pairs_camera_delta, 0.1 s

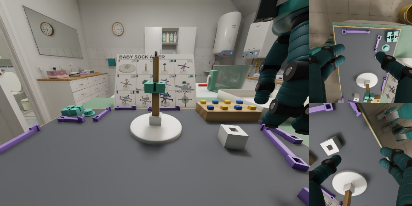R 164 1 143, 0 94 35, -50 30 -81, 69, tips 0 -44 145, 12 43 146, -12 42 147. L -381 -175 184, 0 94 35, 0 -35 94, 55, tips 0 37 145, 12 -36 147, -12 -36 147. Base. Head 0 20. Camera 209, 0 -94 -34

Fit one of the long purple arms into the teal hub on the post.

R: position x=+46 y=+34 z=-5 rotation rx=+0.0 ry=-12.3 rz=-4.7 grip=+1 thumb thumb_x=+0 thumb_y=+0 thumb_z=+0 index index_x=+0 index_y=+0 index_z=+0 middle middle_x=+0 middle_y=+0 middle_z=+0 | L: position x=+0 y=+1 z=+0 rotation rx=-0.1 ry=+0.0 rz=+0.1 grip=+1 thumb thumb_x=+0 thumb_y=+1 thumb_z=+0 index index_x=+0 index_y=+0 index_z=+0 middle middle_x=+0 middle_y=+0 middle_z=+0 | base forward=+0 left=+0 turn_left=+0.0
